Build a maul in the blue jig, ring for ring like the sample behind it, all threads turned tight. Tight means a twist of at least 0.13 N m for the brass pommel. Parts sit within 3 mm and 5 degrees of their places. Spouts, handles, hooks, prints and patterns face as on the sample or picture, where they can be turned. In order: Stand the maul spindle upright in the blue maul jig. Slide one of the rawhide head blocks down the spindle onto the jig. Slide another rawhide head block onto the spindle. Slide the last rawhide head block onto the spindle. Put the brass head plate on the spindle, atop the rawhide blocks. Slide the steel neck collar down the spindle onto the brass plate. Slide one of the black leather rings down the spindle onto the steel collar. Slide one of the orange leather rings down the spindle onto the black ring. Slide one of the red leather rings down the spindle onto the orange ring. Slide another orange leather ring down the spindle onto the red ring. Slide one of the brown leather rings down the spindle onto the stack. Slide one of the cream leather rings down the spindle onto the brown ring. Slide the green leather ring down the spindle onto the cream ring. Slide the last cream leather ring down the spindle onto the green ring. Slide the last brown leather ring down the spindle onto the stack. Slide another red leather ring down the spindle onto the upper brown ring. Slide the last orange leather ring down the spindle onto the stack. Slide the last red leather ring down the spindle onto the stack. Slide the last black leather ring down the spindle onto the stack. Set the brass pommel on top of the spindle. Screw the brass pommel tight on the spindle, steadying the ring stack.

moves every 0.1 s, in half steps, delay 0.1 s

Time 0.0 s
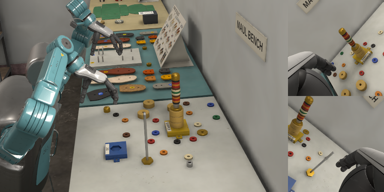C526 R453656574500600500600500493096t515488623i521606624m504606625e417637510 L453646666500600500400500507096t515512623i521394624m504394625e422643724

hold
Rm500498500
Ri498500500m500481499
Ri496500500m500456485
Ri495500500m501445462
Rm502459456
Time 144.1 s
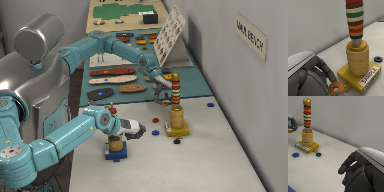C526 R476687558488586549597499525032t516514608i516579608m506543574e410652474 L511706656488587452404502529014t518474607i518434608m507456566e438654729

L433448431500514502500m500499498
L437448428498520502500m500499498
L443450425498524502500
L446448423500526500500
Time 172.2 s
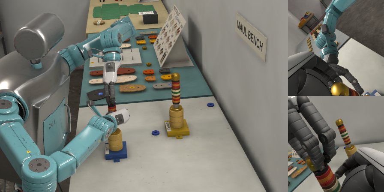C526 R462682594465541584592500539015t515526624i516567625m506545563e421667481 L461666595500600500505500600024t515474624i520435626m504436625e472628690

L500500502500606500500
L502500500500608500500e532538427
L502500500500608500500
L500500500500606498500
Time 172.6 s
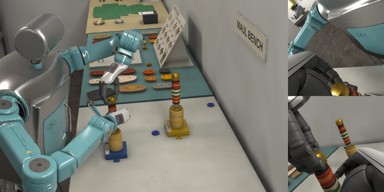C526 R462682594464541584592500539015t515526624i515567625m506545563e421667481 L462666596500600500573501568024t515474624i520435626m504435625e479638679

L500500500500606498500e512500401
L500500500502606498500
Rt503517496 L502498500502606498500e496484404
L502500500502608498500e484454419
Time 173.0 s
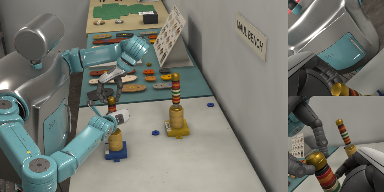C526 R462682594464541584592500539015t515526624i515567625m506545563e421667481 L462666596499600499600501497024t515474624i520435626m504435625e482641660

L500500500501608496500e470412434
Re500500500 L500498498499606496500e452378444
L502498498500606498500e436374451
L502498500500606500500e435398457
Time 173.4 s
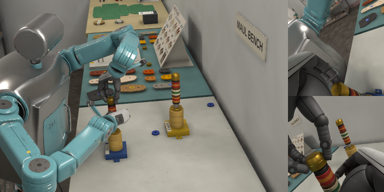C526 R462683594464541584592500539015t516526624i515567625m506545563e421667481 L462666596500600500568500427024t515474624i520435626m504435625e476625645

L500498500500604500500e447430469
L500498500500572500500e470462486
Rt500517495
L500498500498506500500
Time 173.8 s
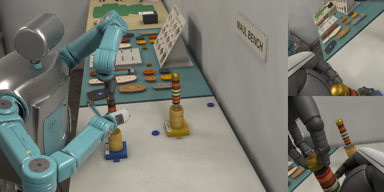C526 R462682594464541584592500539015t516526624i515567625m506545563e421667481 L462666596500600501516501401024t515474624i520435626m504435625e465609638

hold
Lt501477493i500516495m500508497
L500498500t500490498i500507498m500503499
L502498500498498498500t500501500i499500500m500499500
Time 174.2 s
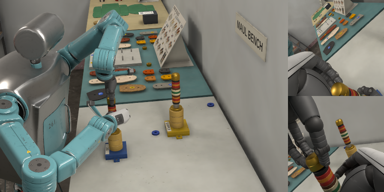C526 R462683594464541584592500539015t515526624i515567625m506545563e421667481 L462666596500600500513500401024t515474624i521435626m504435625e465609639

Lt500501500i499499500
L502498500500496500500t500501500i499498500m500498500
L500498500500464500500t500501500i500498500m500498500
L498500500500424500500t501504500i500495500m500496500e502498512
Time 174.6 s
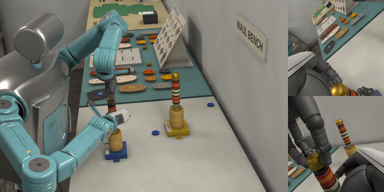C526 R462682594464541584592500539015t515526624i515567625m506545563e421667481 L462666596500600500518500402029t514476625i520433626m504433626e465609639

L498500502500400500500i501493499m500494499
L500500500498394500500
L498500502498394502500t500501500i501498500m500497500e537532559
L498500502500394502500e547554576
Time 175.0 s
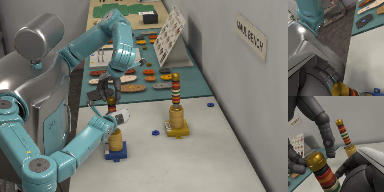C526 R462682594464541584592500539015t515526624i515567625m506545563e421667481 L462666596501600499579499438038t515480625i521426625m504427625e467610644

L498500502500394502500e543558585
L498500500500394500500t500499500e531556592
L498500500500394502500e522556596
L498500500500394502500
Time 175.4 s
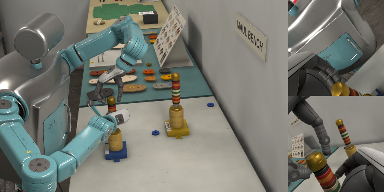C526 R462682594465541584592500539015t515526624i515567625m506545563e421667481 L462666596501600499599499512038t515480625i521427626m504426625e476621662

L498500500500394502500
L498498498500394500500
L498500498500394500500
L500500498498394502500e444444563
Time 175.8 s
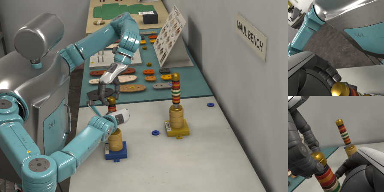C526 R462682594464541584592500539015t515526624i515567625m506545563e421667481 L461666596501600500562499579038t515479625i521427626m504426625e473622681

L499498496498396502500
L499498496498398500500e417402516
L500498498498406500500
L500498498498418500500
